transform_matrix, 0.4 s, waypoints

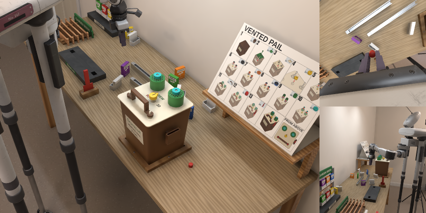R 603 -103 255, 5 -4 -100, -65 -76 0, 17. Base. Camera -576 -954 1117, 66 37 -65, 50 -87 1
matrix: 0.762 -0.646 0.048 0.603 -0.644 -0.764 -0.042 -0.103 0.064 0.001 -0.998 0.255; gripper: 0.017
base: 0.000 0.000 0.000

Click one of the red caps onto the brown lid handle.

matrix: 0.380 -0.925 0.019 0.524 -0.923 -0.381 -0.060 -0.185 0.063 0.005 -0.998 0.287; gripper: 0.000
